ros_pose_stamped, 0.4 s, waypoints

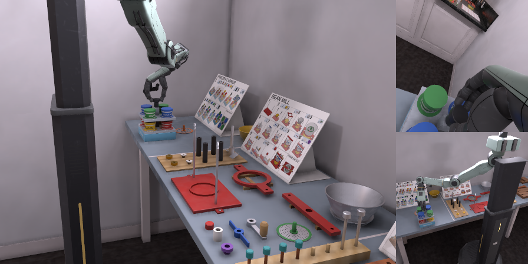R 284 597 200, 1 0 -100, -96 27 -1, 31, tips 19 29 149, 31 78 150, 9 79 150, -13 49 79. Base. Camera -120 -1259 600, 31 91 -29, 95 -32 2
pose: {position: {x: 0.2837, y: 0.5971, z: 0.1995}, orientation: {x: -0.606, y: 0.796, z: -0.003, w: 0.001}}
gripper: {position: 0.0308}
thumb: {thumb_x: 0.0186, thumb_y: 0.0287, thumb_z: 0.1486}
index: {index_x: 0.0311, index_y: 0.0784, index_z: 0.1499}
middle: {middle_x: 0.0086, middle_y: 0.0788, middle_z: 0.1499}
ring: {ring_x: -0.0133, ring_y: 0.0488, ring_z: 0.0791}
base: {forward: 0.0000, left: 0.0000, turn_left: 0.000}

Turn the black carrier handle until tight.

pose: {position: {x: 0.2839, y: 0.5965, z: 0.1990}, orientation: {x: -0.422, y: 0.907, z: 0.000, w: -0.001}}
gripper: {position: 0.0141}
thumb: {thumb_x: 0.0215, thumb_y: 0.0461, thumb_z: 0.1452}
index: {index_x: 0.0292, index_y: 0.0699, index_z: 0.1479}
middle: {middle_x: 0.0079, middle_y: 0.0724, middle_z: 0.1477}
ring: {ring_x: -0.0133, ring_y: 0.0488, ring_z: 0.0738}
base: {forward: 0.0001, left: 0.0000, turn_left: 0.000}
